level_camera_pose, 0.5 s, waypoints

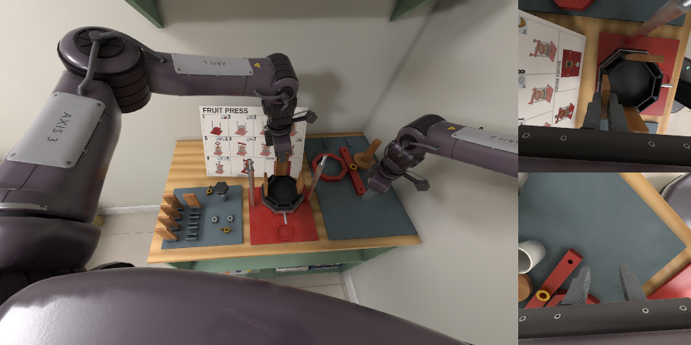R 387 599 340, 0 100 0, -65 0 -76, 40. L 75 495 413, 14 99 1, 7 0 -100, 9. Base. Head 11 54. Camera 728, 0 82 58, 100 0 0
R597650335500600500435500424040 L519624353514599501507500400009 B500500500 E500500

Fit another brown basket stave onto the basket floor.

R597650335500600500434500424040 L519630353514599501507500400000
